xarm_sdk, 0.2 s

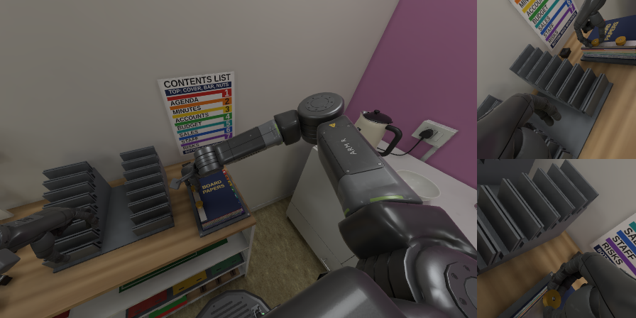R 496 -38 77, 0 0 -100, 92 39 0, 18, tips 15 29 124, 24 63 125, 6 62 125, -9 40 62, -21 40 55. L 379 258 162, 0 0 -100, -86 50 0, 62, tips 15 -8 124, 24 -85 125, 6 -85 125, -10 -41 66, -21 -39 60. Base. Camera 77 -33 576, 67 -31 -67, -41 -91 1
right.set_servo_cartesian([496.1, -38.4, 77.3, 179.9, -0.2, 113.1])
right.set_gripper_position(160)
right.move_thumb(15.0, 29.3, 124.2)
right.move_index(24.1, 62.9, 125.4)
right.move_middle(5.8, 61.7, 125.0)
right.move_ring(-9.5, 40.0, 61.9)
right.move_little(-20.7, 39.8, 55.5)
left.set_servo_cartesian([379.0, 258.4, 162.1, 179.8, -0.2, -120.1])
left.set_gripper_position(547)
left.move_thumb(14.9, -8.4, 124.5)
left.move_index(23.9, -85.2, 125.4)
left.move_middle(6.5, -85.2, 125.4)
left.move_ring(-9.8, -40.6, 65.6)
left.move_little(-21.4, -39.3, 59.7)
base.move(0.0, 0.0, 0.0)

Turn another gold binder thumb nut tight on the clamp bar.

right.set_servo_cartesian([496.3, -38.2, 77.6, 180.0, -0.2, 111.4])
right.set_gripper_position(25)
right.move_thumb(17.1, 48.3, 118.1)
right.move_index(22.2, 52.5, 122.4)
right.move_middle(5.4, 53.4, 122.0)
right.move_ring(-9.5, 40.0, 59.0)
right.move_little(-20.7, 39.7, 53.6)
left.set_servo_cartesian([379.2, 258.6, 162.0, 179.9, -0.2, -120.1])
left.set_gripper_position(550)
left.move_thumb(15.0, -8.3, 124.4)
left.move_index(23.9, -85.4, 125.4)
left.move_middle(6.5, -85.4, 125.5)
left.move_ring(-9.9, -40.6, 65.1)
left.move_little(-21.0, -39.1, 59.1)
base.move(0.0, 0.1, 0.0)
